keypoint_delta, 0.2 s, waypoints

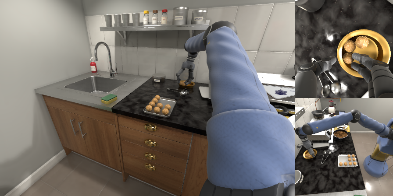R 300 365 1055, -23 97 -4, 95 23 20, 45, tips 0 -34 177, 15 34 178, -15 33 178. Base. Head -43 26. Camera 421, 0 44 90, 100 0 0

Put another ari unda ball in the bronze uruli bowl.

R491482487505503504506499506t500500500i500500500m500501500 B500500500 E501501
